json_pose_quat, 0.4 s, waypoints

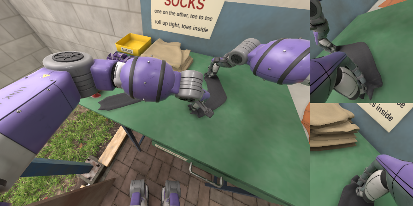R 651 -321 836, 0 0 -100, 100 -8 0, 0, tips 16 43 122, 21 56 125, 4 54 124, -12 52 122. L 427 -183 836, 0 0 -100, -62 78 0, 0, tips 16 -42 122, 20 -57 125, 4 -56 124, -12 -53 122. Base. Head 0 55. Camera 177 0 1234, 57 0 -82, 0 -100 0
{"right": {"position": [0.651, -0.321, 0.836], "rotation": [0.002, 0.734, 0.679, -0.001], "gripper": 0.000, "thumb": [0.016, 0.043, 0.122], "index": [0.021, 0.056, 0.125], "middle": [0.004, 0.054, 0.124], "ring": [-0.012, 0.052, 0.122]}, "left": {"position": [0.427, -0.183, 0.836], "rotation": [0.000, -0.330, 0.944, -0.002], "gripper": 0.000, "thumb": [0.016, -0.042, 0.122], "index": [0.020, -0.057, 0.125], "middle": [0.004, -0.056, 0.124], "ring": [-0.012, -0.053, 0.122]}, "base": [0.000, 0.000, 0.000], "head": [-0.001, 0.961]}

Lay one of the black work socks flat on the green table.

{"right": {"position": [0.653, -0.321, 0.835], "thumb": [0.016, 0.046, 0.121], "index": [0.021, 0.053, 0.123], "middle": [0.004, 0.055, 0.124], "ring": [-0.012, 0.054, 0.122]}, "left": {"position": [0.426, -0.182, 0.835], "thumb": [0.016, -0.046, 0.121], "index": [0.020, -0.052, 0.124], "middle": [0.005, -0.056, 0.124], "ring": [-0.012, -0.054, 0.122]}}
